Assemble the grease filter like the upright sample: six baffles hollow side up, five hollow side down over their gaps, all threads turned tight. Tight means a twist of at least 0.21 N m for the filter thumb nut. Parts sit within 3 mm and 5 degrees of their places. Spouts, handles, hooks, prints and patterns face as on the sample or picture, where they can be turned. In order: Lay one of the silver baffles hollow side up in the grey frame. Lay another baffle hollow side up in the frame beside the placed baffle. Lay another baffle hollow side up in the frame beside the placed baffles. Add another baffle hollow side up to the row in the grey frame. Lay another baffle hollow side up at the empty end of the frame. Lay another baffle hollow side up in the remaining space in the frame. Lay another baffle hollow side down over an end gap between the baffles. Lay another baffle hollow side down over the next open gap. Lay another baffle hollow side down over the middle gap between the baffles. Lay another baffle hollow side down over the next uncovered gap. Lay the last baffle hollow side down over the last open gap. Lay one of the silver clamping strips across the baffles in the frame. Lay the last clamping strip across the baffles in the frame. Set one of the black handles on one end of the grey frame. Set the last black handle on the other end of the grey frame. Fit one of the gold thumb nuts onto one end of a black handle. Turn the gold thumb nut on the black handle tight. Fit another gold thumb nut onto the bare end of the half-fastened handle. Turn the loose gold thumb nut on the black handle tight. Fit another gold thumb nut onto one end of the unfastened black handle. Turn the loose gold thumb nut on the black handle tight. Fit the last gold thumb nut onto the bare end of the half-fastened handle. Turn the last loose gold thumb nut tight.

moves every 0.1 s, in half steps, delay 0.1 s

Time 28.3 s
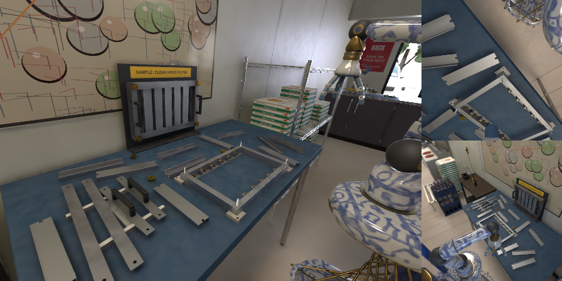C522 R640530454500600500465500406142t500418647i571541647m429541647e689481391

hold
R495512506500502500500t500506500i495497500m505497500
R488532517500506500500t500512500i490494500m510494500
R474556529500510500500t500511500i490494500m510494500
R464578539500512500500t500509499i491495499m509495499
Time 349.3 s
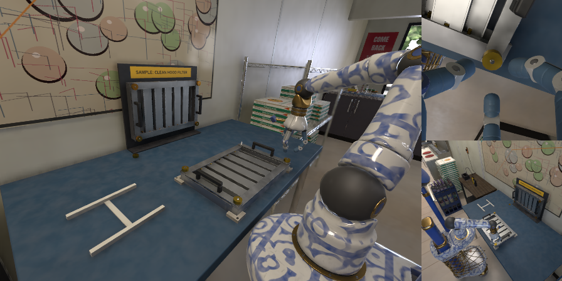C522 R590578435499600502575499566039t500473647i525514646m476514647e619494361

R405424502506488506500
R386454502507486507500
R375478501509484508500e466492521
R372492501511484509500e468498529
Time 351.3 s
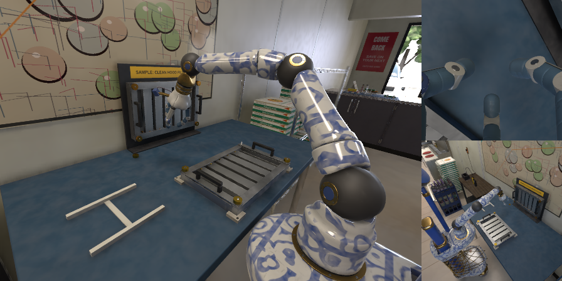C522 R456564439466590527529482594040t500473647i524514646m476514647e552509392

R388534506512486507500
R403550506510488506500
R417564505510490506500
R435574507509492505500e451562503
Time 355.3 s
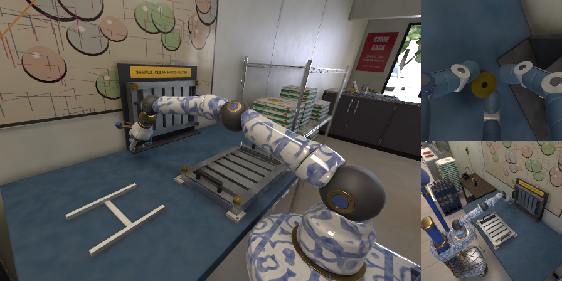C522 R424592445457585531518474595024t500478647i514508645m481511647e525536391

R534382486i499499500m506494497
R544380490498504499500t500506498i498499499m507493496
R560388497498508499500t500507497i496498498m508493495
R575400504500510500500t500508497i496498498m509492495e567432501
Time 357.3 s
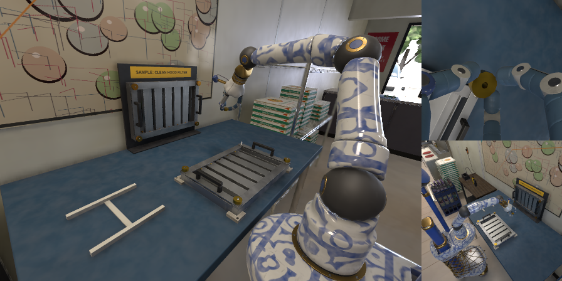C522 R528552471479584550567475570023t500478646i513507644m481511647e595493379

R573562526498514499500e526510504
R558572520498512499500e520510510
R543580515500508500500i499500500m505494498e513512513
R531582510t500505498i498499499m507494497e507514516
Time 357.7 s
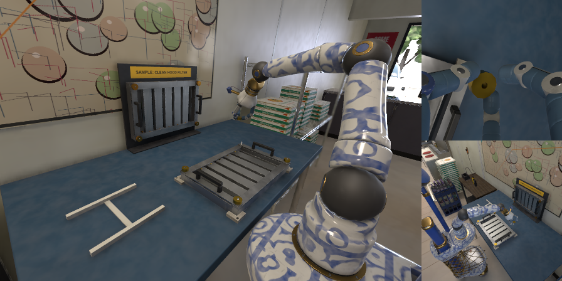C522 R544568477484584552574475563024t500478646i514508644m481511647e599496381

R518582504500504500500t500506498i497499499m508493496e500516519
R511580502t500507498i497498499m509492496e495516520
R504568500t500508497i497498498m509491495e493516519
R500554500t500509497i496498498m509490495e492512516
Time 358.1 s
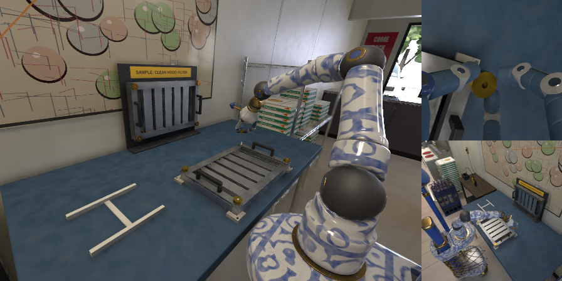C522 R547585478485584552575476561020t500478646i511506643m483511646e599499385

R501530498t500509496e494506510
Rt500506498i502501501m505492497e498502503
Rt500505498i504502502m504493497
R500500500t500504498i505503502m502494498
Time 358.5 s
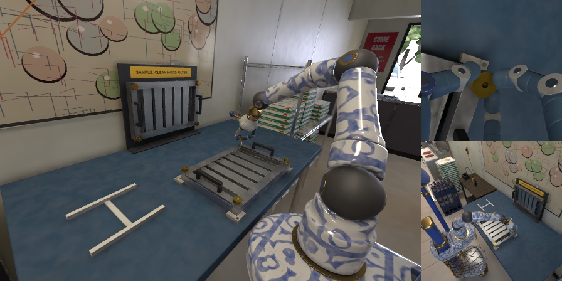C522 R547589477485584552575476561020t500478646i510506643m482511647e598500386

Ri504502502
R496502502
R493504503501500498500
R491506504
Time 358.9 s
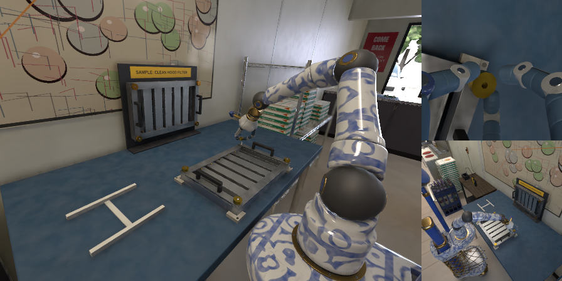C522 R547589478485584552575475561024t500478646i514508645m481511647e597501387

R493506503
R499508502
R500508500
R500508500
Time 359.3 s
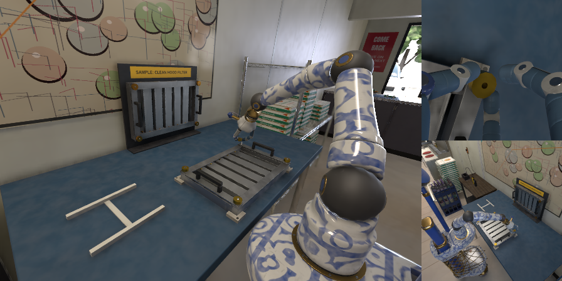C522 R546591478486584552575475561024t500478646i514508645m481511647e596501388

R500510500
R500510500
R500498500i499500500m505494498
Ri499499499m504493498
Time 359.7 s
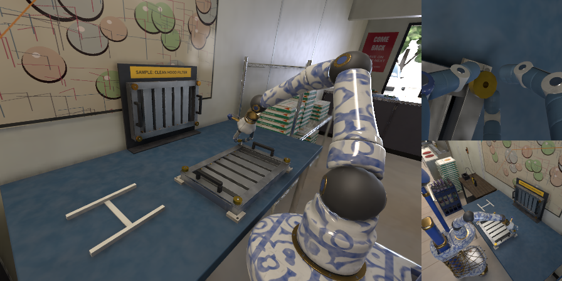C522 R545593478486584552575475561023t500478646i514508645m482511646e596501388

hold
hold
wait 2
Rt500504499i501501501m504495498
R502498497509502501500
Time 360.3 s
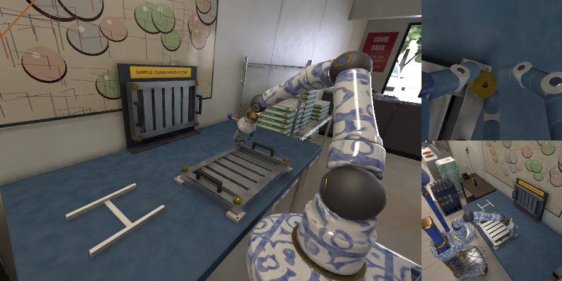C522 R546592478486584552575475561023t500478646i513507644m481511647e596501388

R501498494520502503500
R501502491517500503500
R500506496
R503508499
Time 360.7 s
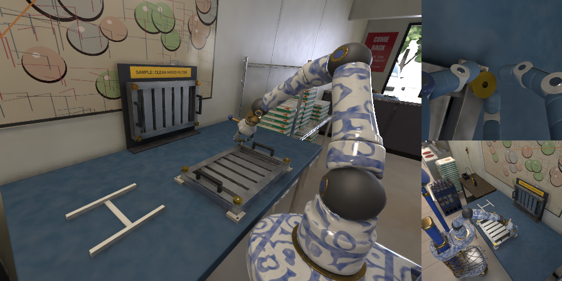C522 R546592477485578560576470558023t500478647i514508645m482511647e590496384

R500510500
R500496500t500506498i499499499m502493498
hold
Rt500507497
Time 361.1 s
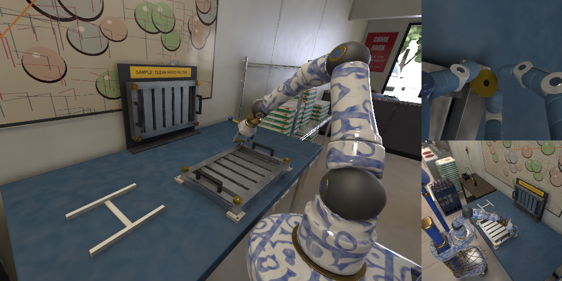C522 R546592478485578560576470558023t500478647i513508644m483511646e590496384

hold
hold
R500500500
R502498501503500502500t500504499i501501501m503494498
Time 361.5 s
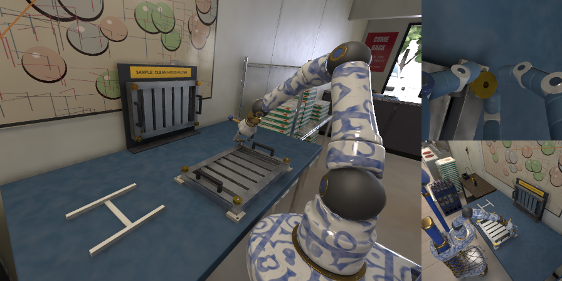C522 R546592478485578560576470558022t500479646i513507644m481511647e590496384

R506496499509500505500
R507494497511500509500e491486485
R505498496507500507500m504495498
R503506499
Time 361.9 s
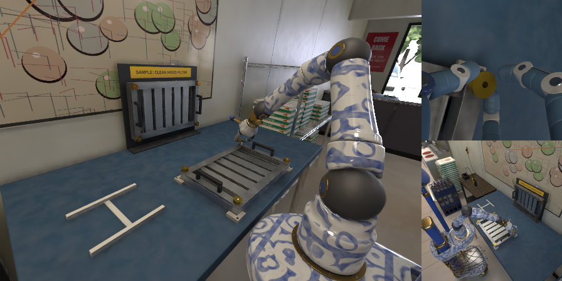C522 R547591477481574565577470556024t500478647i514508645m481510647e589494382

R502510501
R502510501
R500498500t500506498i499499499m504494498
R502496501m503493498
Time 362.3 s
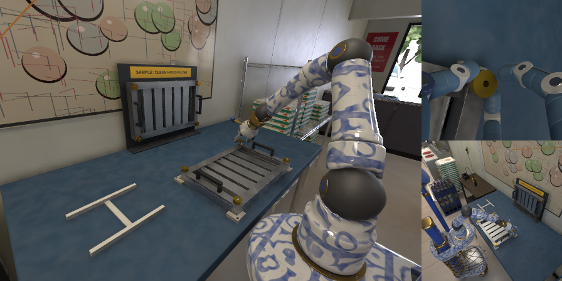C522 R546593477481574565577470556023t500477647i514508645m484511646e589495382

Rt500507497
hold
hold
hold
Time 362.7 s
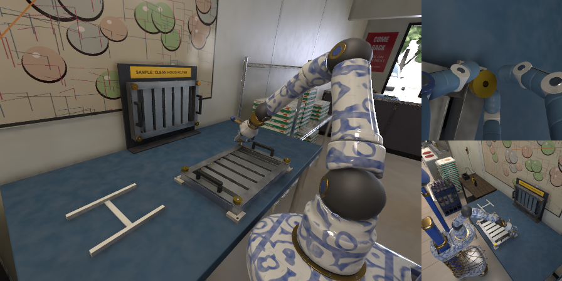C522 R547592477481574565577470556022t500478647i513507644m482511646e589495382

R503498499t500507497i498499499m505493497
R506496499501500503500t501508497i497499499m506492497
R507496500501500506500t501509497i496498499m508492496e522502499
R507500500t501510496i496498498m509491495e527508502
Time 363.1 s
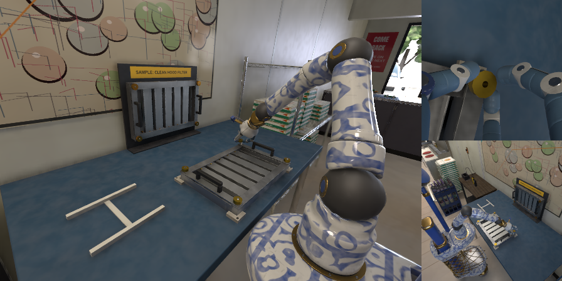C522 R547592477480573565577471556021t500478647i511506643m482510647e591495382

R502500501500500500500e498500499
R502498501m508492495
hold
hold
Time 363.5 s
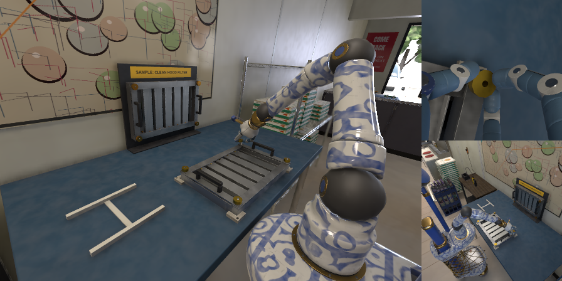C522 R547592477479573565578472556018t500478647i508505641m483510646e590495382

hold
hold
R507488500500500500500
R507480500e500490488
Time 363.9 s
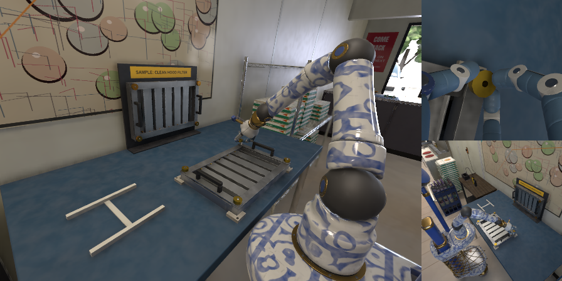C522 R547592477479573565578472556018t500477647i508505641m483510646e590494381

R504482500e502492492
Rt501509496i502501501m506491496e499498497
Rt500505498i505503503m502493498
Ri506503503m502494498
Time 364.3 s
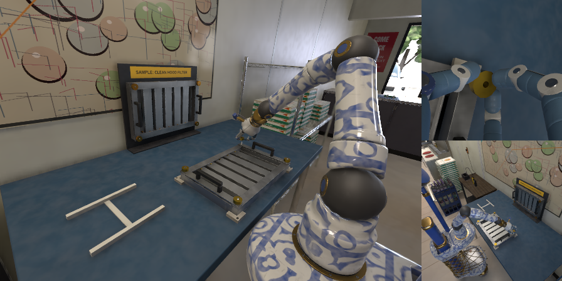C522 R548589477479573565578472556019t500479646i509505642m483511646e590493380

hold
R499502502495500492500
R497504501491500488500t500504499
R495504497492500490500
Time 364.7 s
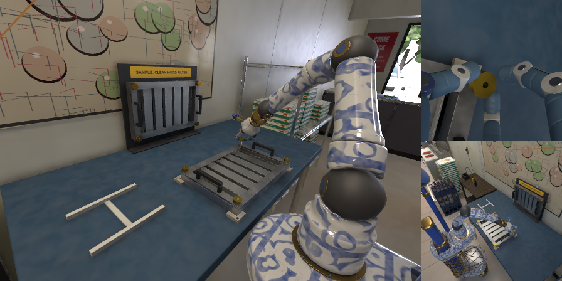C522 R548589477482575564577470557023t500479646i514508644m481511647e589494381

hold
R500500500
hold
R500500500
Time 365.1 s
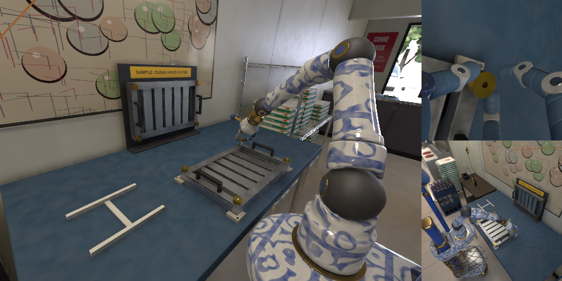C522 R547590477484577562576470558024t500478647i514508644m481511647e590494382

R497504501501500498500
R494508501502500497500
R496508500502500497500
R500508500
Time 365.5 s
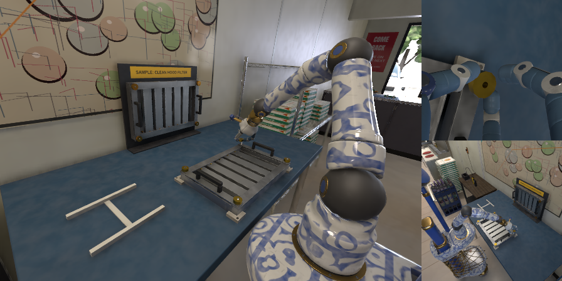C522 R547591477485577562575468557023t500478647i514508644m481511646e587494382

R500498500t500505498i499500500m505494498
Rt500506498
Rm505493498
Ri499499499
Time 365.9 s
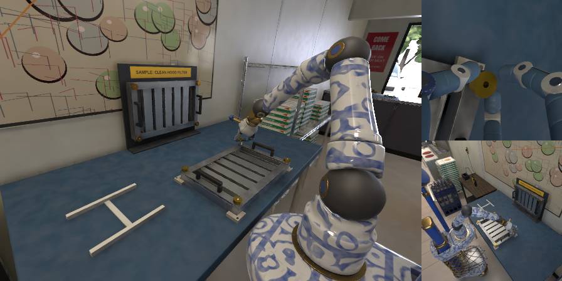C522 R547591477486577563575467557023t500479647i513508644m482512647e587494382

hold
hold
Rt500504498i501501501m503494498
R501502498
R501504498501500503500
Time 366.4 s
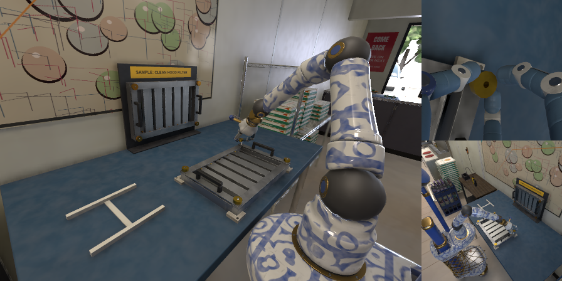C522 R547591477486577563575467557022t500478646i513507644m482511647e587494382

R501506498
R500500500500500500500t500505498i499500499m504493497
Rt500506498i499499499
R500498500
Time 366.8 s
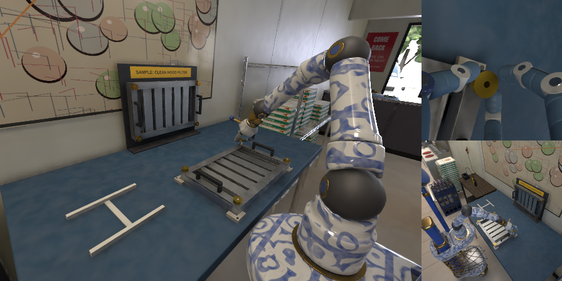C522 R547591477485576563576468557022t500478646i513508644m483512647e587494382

hold
hold
hold
Rt500504498i501501501m503494498
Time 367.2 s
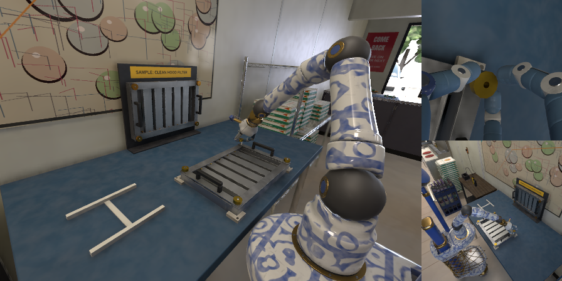C522 R547591477485576563576468557022t500479646i513507644m482512647e587494382

R500502500501500503500
R502504501500500504500
R502506501498500503500
R500500500500500500500t500505499i499499500m504492498
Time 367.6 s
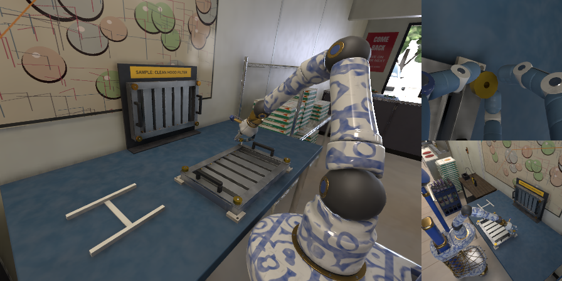C522 R547591477484576563576469557022t500479646i513508645m483512646e588494382

R500498500500500500500t500506498i498499499
hold
Rm504491497
hold
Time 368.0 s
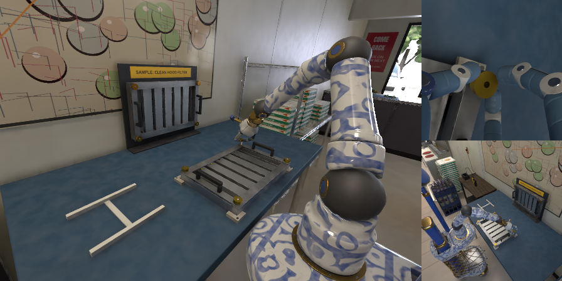C522 R547591477484576563576470557021t500479646i512507644m482512647e588494382

hold
Rt500505499i502501501m503493498
R503502499499500502500t500504499m502494498
R506506501
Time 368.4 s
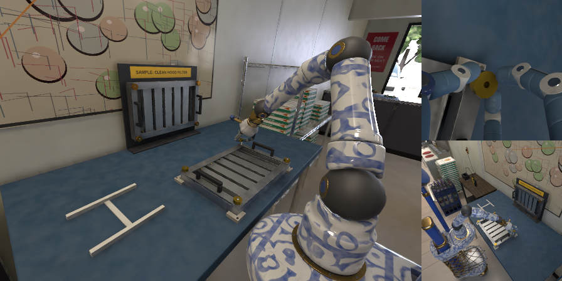C522 R547591477483576562576470557022t500479647i512507644m482512647e588494382

R509510501499500502500t500505498m503493498
R498498499500500500500t500507497i498499499m504492497
R497496501
Rm504491497
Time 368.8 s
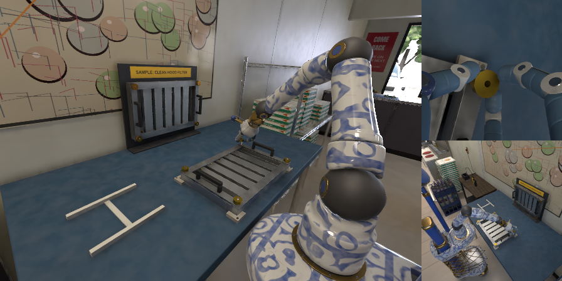C522 R547591477483576562576471557022t500478647i513507644m483511646e588494382

hold
hold
hold
R498500499t500504498i502501501m503495498
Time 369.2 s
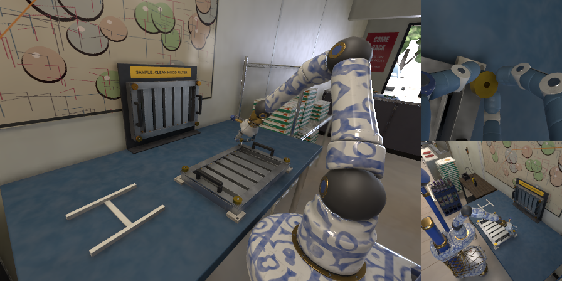C522 R547591477483576562576470557021t500479646i511507644m482511647e588494382

hold
hold
hold
R506504501
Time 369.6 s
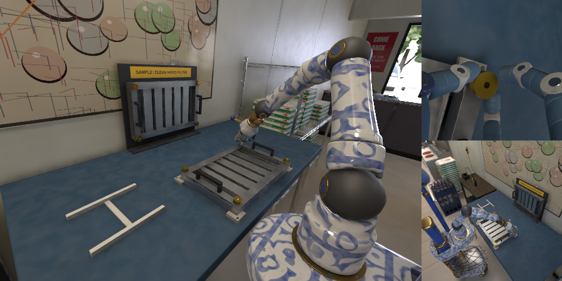C522 R547591477483576562576470557023t500478646i513508644m481511647e588494382

R511508502
R509506501
R506504501t500506498i500500499m503493498
Rt500507498i498499499m503492498
